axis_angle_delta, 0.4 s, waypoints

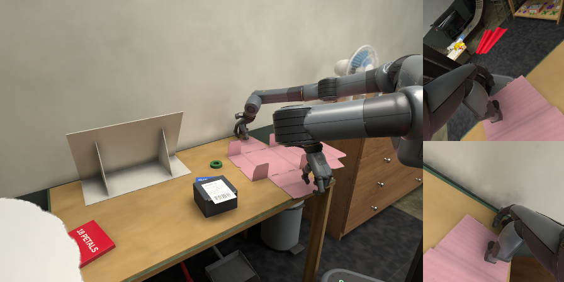R 717 -374 12, -12 9 -99, 73 -66 -15, 21, tips 17 21 108, 26 72 109, 6 44 75, -13 40 67. L 323 -13 28, 12 -11 -99, 72 -67 16, 21, tips 17 -20 107, 26 -72 109, 6 -44 75, -13 -40 67. Base. Camera 292 859 592, 41 -82 -41, -90 -43 -3

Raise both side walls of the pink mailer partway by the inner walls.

right position: -0.3 0.1 -0.2; rotation: 0.14 0.83 -0.55 0.8; gripper: 2.2; thumb: 0.0 0.0 0.0; index: 0.0 0.2 0.1; middle: 0.0 0.0 0.0; ring: 0.0 0.0 -0.1
left position: 0.3 -0.1 -1.9; rotation: -0.13 -0.28 0.95 0.4; gripper: 2.2; index: 0.0 0.0 0.0; middle: 0.0 0.0 0.0; ring: 0.0 0.0 0.0
base: 0.0 0.0 0.0
